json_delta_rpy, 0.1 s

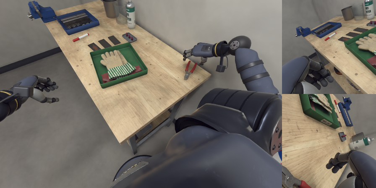R 354 -594 80, 30 -29 -91, 88 46 14, 72, tips 15 4 124, 24 90 126, 6 90 125, -10 40 66, -21 40 60. L 509 61 159, 14 -36 -92, -94 25 -24, 36, tips 15 -21 124, 21 -73 126, 4 -73 125, -13 -73 122, -28 -75 109. Camera 107 -43 527, 45 -34 -82, -61 -80 0

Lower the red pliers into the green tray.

{"right": {"position": {"x": -0.3, "y": -1.6, "z": -4.4}, "rotation": {"roll": 0.4, "pitch": 0.9, "yaw": -0.3}, "grip": 0.74, "thumb": {"thumb_x": -0.1, "thumb_y": 1.3, "thumb_z": 0.1}}}
